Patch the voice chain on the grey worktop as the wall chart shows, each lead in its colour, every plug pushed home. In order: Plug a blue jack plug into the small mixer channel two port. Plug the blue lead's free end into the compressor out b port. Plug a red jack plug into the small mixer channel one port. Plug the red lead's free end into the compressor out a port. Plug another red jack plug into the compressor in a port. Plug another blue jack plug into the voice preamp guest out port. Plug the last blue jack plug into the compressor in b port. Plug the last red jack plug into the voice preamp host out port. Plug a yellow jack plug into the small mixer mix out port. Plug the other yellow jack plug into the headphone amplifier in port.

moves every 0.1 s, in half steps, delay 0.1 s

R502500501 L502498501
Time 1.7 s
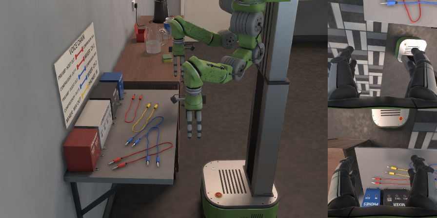C529 R516691707500600500499500400126t518426647i518574647m482574647r482426647e584657728 L525692555500600500501500600126t518574647i518426647m482426647r482574647e572653611

hold
hold
R503498502
L503498502
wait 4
R499504502
R484530498t500506500i500494500m500494500r500506500
R469558495500498500500t500512500i500489500m500489500r500511500
R460572493497484500500t500511500i500489500m500489500r500511500e473538493
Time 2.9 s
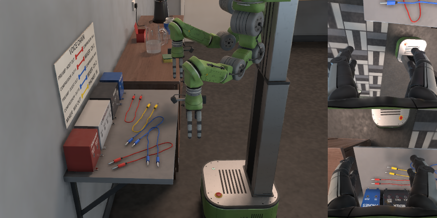C529 R513696706500600500499500400123t518430647i518570647m482570647r482430647e583659728 L525692555500600500501500600126t518574647i518426647m482426647r482574647e572653611

R459574492492468501500t500509499i500490499m500490499r500510499e476528495 Le500498500
R465562494486446499500t500506500i500489500m500489500r500511500
R475548497484426498500t500505500i500489500m500489500r500511500
R478540496484418495500t500505500i500488500m500488500r500512500
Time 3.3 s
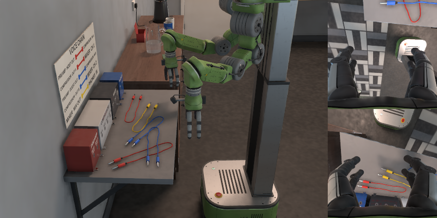C529 R505710705503600494528493404096t518442647i518555647m482555647r482445647e577665727 L525692555500600500501500600126t518574647i518426647m482426647r482574647e572652612

R479542495483416493500t500507500i500489497m500489497r500511497
R481542491484418491500t500508500i500489492m500489492r500511492
R487542488487422491500t500508500i500487486m500487486r500513486
R496536485492448494500t500509496i500488487m500488487r500512487
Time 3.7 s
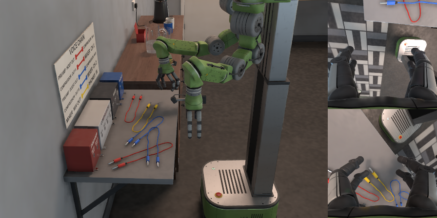C529 R501719703516598488577480439072t518451647i518539641m482539641r482461641e568664726 L525692555500600500501500600126t518574647i518426647m482426647r482574647e572652612

R506528485497478498500t500509493i500489492m500489492r500511492
R507514490t500509490i500490497m500490497r500510497
Rt500512487i500494499m500494499r500506499
Rt500511491i500495500m500495500r500505500
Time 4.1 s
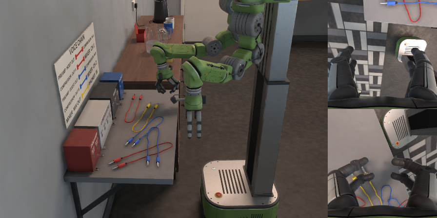C529 R501724700520597489585477453045t518464638i518525631m482525631r482475631e564665724 L525692555500600500501500600126t518574647i518426647m482426647r482574647e572652612

Rt500508495i500496500m500496500r500504500
Rt500505499
Rt500505500i500498500m500498500r500502500
R503498502
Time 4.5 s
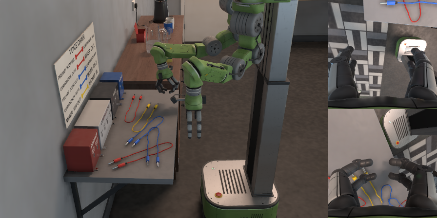C529 R501724700520597489585477453030t518475631i518521631m482521631r482479631e564665724 L525692555500600500501500600126t518574647i518426647m482426647r482574647e572652612

R505498504t500505499i500495498m500495498r500505498
Rt500502500i500499500m500499500r500501500
Rt500502499i500497499m500497499r500503499
R500500503t500501501i500502501m500502501r500498501
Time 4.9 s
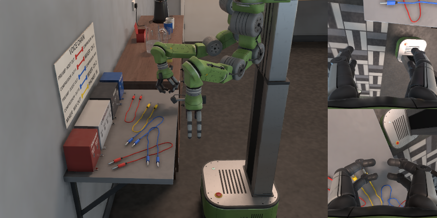C529 R502724700520597489585477453023t518479630i518518630m482518630r482482630e564665724 L525692555500600500501500600126t518574647i518426647m482426647r482574647e572652612

hold
B501502500
B504508500
B508516500
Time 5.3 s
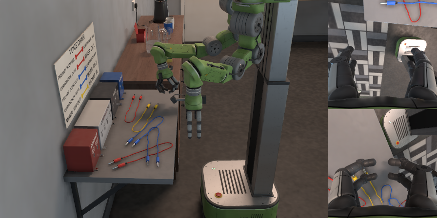C529 R501724700520597489585477453023t518480631i518520631m482520631r482480631e564665724 L525692555500600500501500600126t518574647i518426647m482426647r482574647e572652611

B513525500
B517534500
B520541500
B523548499
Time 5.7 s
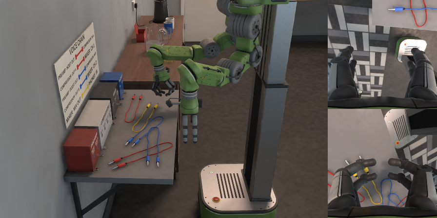C529 R494724686520597489585477453023t518480631i518520631m482520631r482480631e557665710 L518692541500600500501500600126t518574647i518426647m482426647r482574647e564652597

B526553499
B528556500
B530559500
B531561500
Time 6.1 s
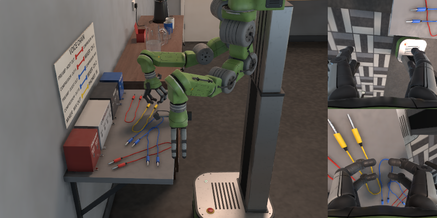C529 R484724665520597489585477453023t518480631i518520631m482520631r482480631e548665693 L507692521500600500501500600126t518574647i518426647m482426647r482574647e556652580

B530562499
B530561499
B529559500
B527557502
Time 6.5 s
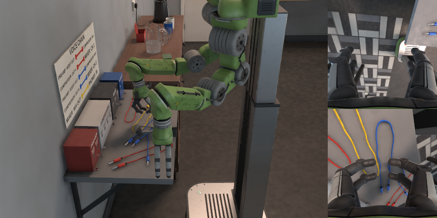C529 R471724641520597489585478452023t518480631i518520631m482520631r482480631e535665667 L493692496500600501503499600126t518574647i518426647m482426647r482574647e542652554

B525557504
B523548498
B520538499
L504518464 B515530499
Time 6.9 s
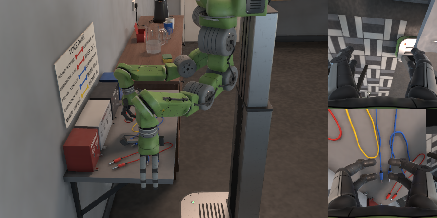C529 R459725620520597488585476453023t518480631i518520631m482520631r482480631e522665643 L482691476501600500502500600126t518574647i518426647m482426647r482574647e529653527

B510520499
L504488525 B505509499
L498492520
hold
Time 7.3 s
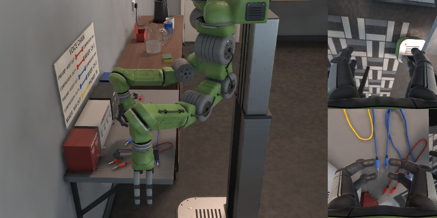C529 R456724612520597488585477453023t518480631i518520631m482520631r482480631e518665633 L479690468500600500502500600126t518574647i518426647m482426647r482574647e524653518

hold
hold
hold
L499510492
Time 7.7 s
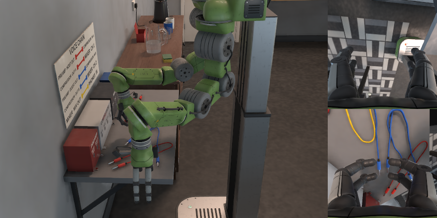C529 R456724612520597489585477453023t518480631i518520631m482520631r482480631e518665633 L479691467500600500502500600126t518574647i518426647m482426647r482574647e524653517

hold
hold
hold
hold
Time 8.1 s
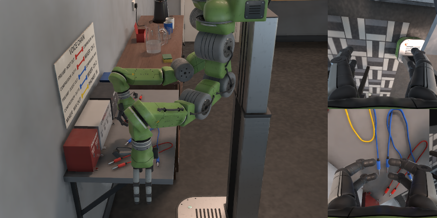C529 R456724612520597488585477453023t518480631i518520631m482520631r482480631e518665633 L479691467500600500502500600126t518574647i518426647m482426647r482574647e524654518

R501518488 L497508490
R501536486
R499548487
R498552489
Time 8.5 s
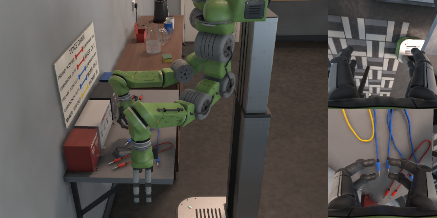C529 R456728610520597489585477453023t518480631i518520631m482520631r482480631e517666633 L479691467500600500502500600126t518574647i518426647m482426647r482574647e524653517

R500554490
R499554492
R499546494
R501536496
